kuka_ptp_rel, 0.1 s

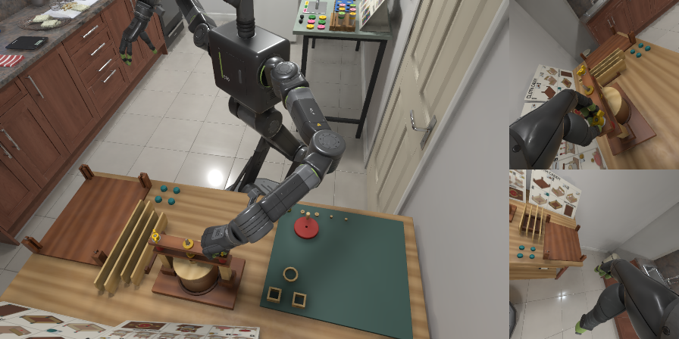R joints 40 114 -2 138 107 -73 44, 272 -317 437, 0 0 -100, 100 0 0, 96, tips 15 -12 123, 21 106 124, 4 106 125, -13 107 122, -28 104 102. L joints 76 66 -71 63 115 -73 -61, 510 462 237, 0 -1 -100, -60 80 -1, 5, tips 14 -36 123, 26 -62 127, 6 -51 122, -10 -43 56, -22 -42 51. Torso joints 370. Base. Camera 696 861 1042, -42 -52 -74, -74 67 -4

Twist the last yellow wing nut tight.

L: GRIP(5.1)
L: SET_thumb({thumb_x 0.8, thumb_y 5.5, thumb_z 1.5})
L: SET_index({index_x 0.9, index_y -3.5, index_z 1.2})
